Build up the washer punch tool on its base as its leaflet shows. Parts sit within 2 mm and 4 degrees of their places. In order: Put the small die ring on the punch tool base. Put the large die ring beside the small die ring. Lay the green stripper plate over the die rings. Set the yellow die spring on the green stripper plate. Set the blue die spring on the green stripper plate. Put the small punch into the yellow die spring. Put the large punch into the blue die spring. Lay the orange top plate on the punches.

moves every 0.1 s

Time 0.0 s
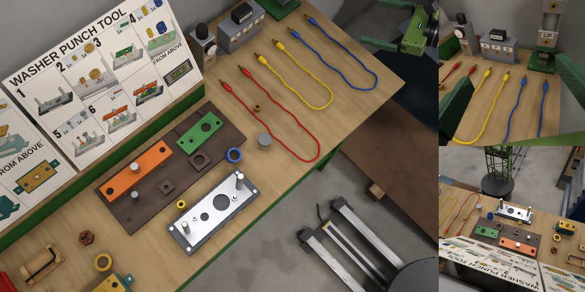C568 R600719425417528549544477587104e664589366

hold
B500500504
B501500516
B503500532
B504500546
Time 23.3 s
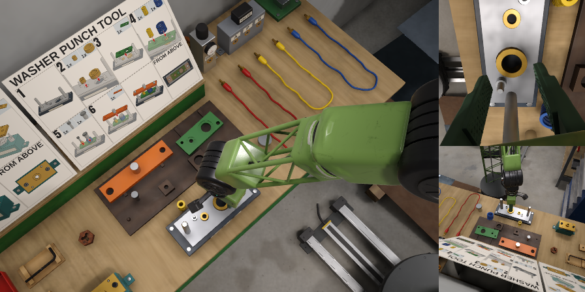C568 R502760317500600500417500555052e571607293

R495472518499501500500
R491485531497502501500
R488499540495504502500
R486507543495505504518
R486512543494506505500
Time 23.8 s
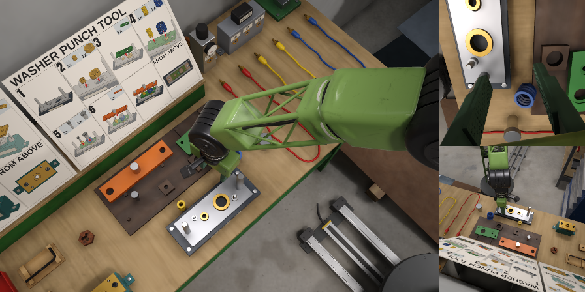C568 R497753334496600494420500560053e574609304

R486515543493506505500
R486516544494506505500
R486516543494506506500
R487516541495505505500
R488515540496504504500
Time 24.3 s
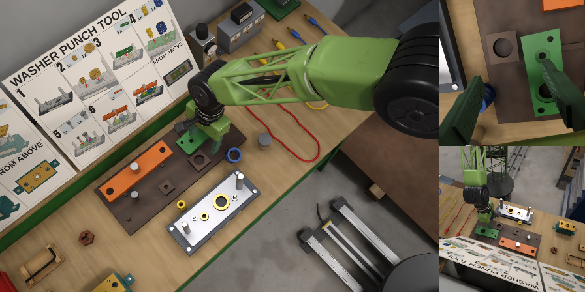C568 R490761355487598484426501568070e574625324

R490515531497503503500
R494515523499502502500
R496513512
R498510504500500501500
R500505501
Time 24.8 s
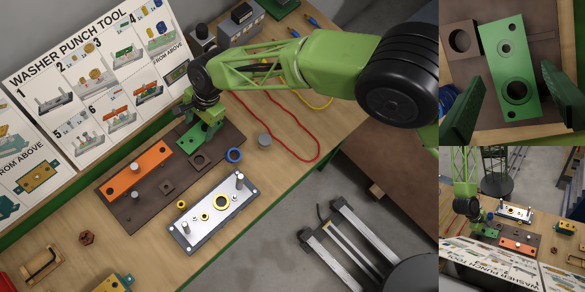C568 R486769368483597481429501570070e573635332

hold
hold
hold
R500504499
R500508499
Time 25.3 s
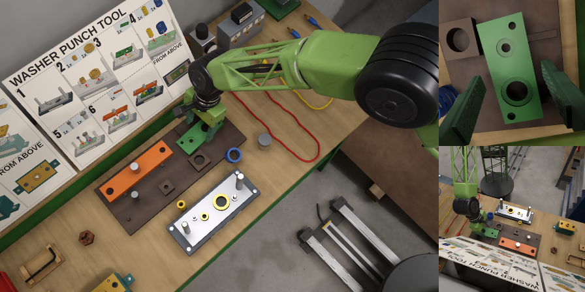C568 R486770368482597481429501570070e572636332

R499510500501501500500
R499510500501501501500
R500509499
R500508500
R500504500
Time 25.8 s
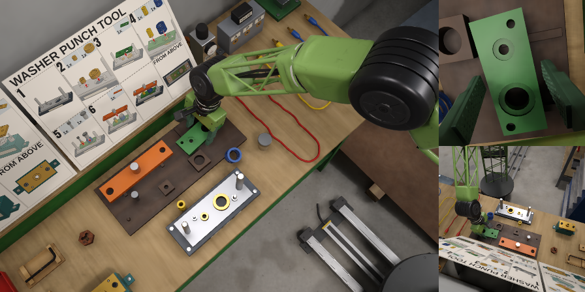C568 R486776368482597482429500571070e571638332

R500502500
hold
R500500500500500500460
R500500500500500500460
R500500500500500500460
R500500500500500500460
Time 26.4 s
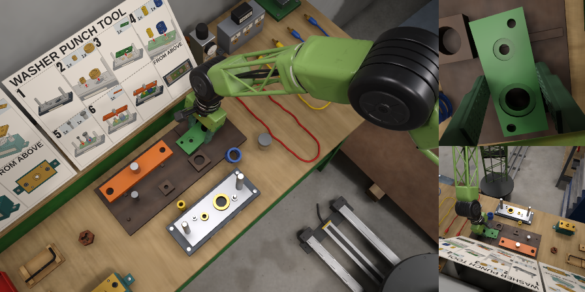C568 R486776368482597482429500571056e571639332

R500500500500500500490
R500500500500500500490
R500500500500500500490
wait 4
R500494500
R500487499
R501474492
R503466482
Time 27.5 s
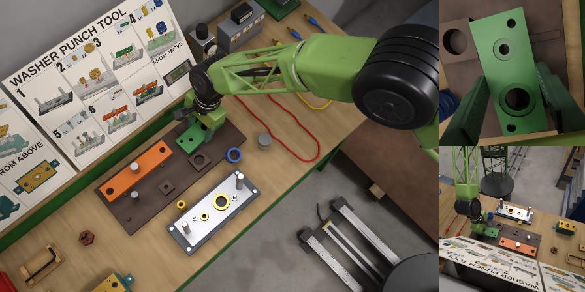C568 R486771367482597482429500571056e572634331

R506464470500501500500
R508467462
R509469459499502500500
R508470458
R508471458500502499500
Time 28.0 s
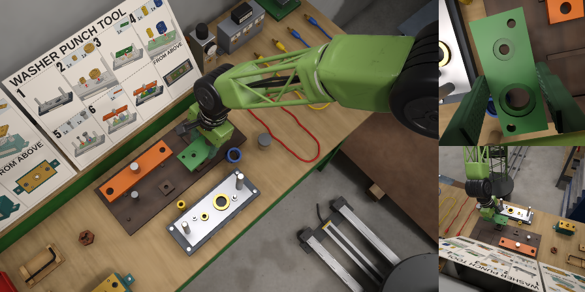C568 R489755349481597482431500573056e577614317

R508472457500502499500
R508473457500502500500
R509475457
R509480456499501500500
R508488457499501500500
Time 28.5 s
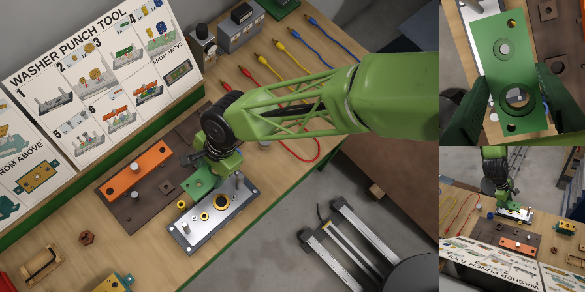C568 R494741322481597483434500575056e582598301

R506505467
R504520478
R502534490
R501540497
R501538500
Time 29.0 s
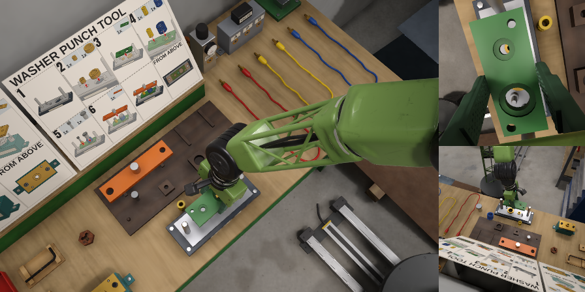C568 R496754312481597483434500575056e576603297

R500530501
R501519500
R501511500
hold
R500499500
